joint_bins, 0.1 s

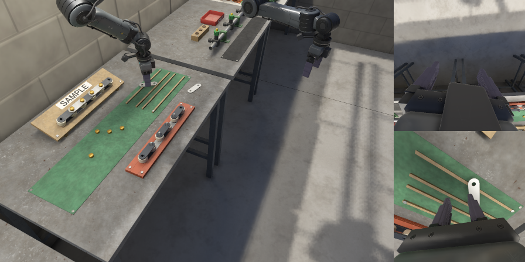R joints -34 57 -78 114 36 -48 -3, -92 -249 912, -1 0 -100, -84 55 1, 40. L joints 17 -2 -7 84 0 -101 7, 526 185 1041, 0 0 -100, 0 -100 0, 94. Torso joints 685. Base. Camera 832 -975 1726, -45 54 -71, 76 65 2

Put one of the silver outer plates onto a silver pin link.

126 121 126 123 133 129 125 107 128 128 128 128 128 128 128 255 128 128 128 128
